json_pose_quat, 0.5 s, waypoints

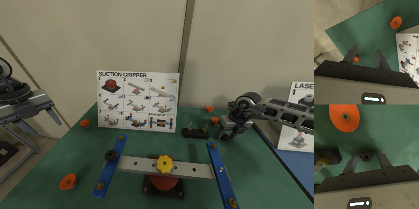R 466 -294 20, 0 0 -100, 12 -99 0, 58. L 329 411 171, 0 0 -100, 82 -57 0, 54. Base. Head 5 38. Camera 126 8 454, 79 7 -61, 9 -100 0
{"right": {"position": [0.466, -0.294, 0.020], "rotation": [0.002, 0.998, 0.060, 0.001], "gripper": 0.058}, "left": {"position": [0.329, 0.411, 0.171], "rotation": [0.000, 0.887, 0.461, 0.001], "gripper": 0.054}, "base": [0.000, 0.000, 0.000], "head": [0.094, 0.656]}

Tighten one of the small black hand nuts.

{"right": {"position": [0.465, -0.293, 0.031], "rotation": [-0.003, 0.998, 0.069, 0.000], "gripper": 0.019}, "left": {"position": [0.327, 0.403, 0.171], "rotation": [0.000, 0.879, 0.477, 0.001], "gripper": 0.057}}
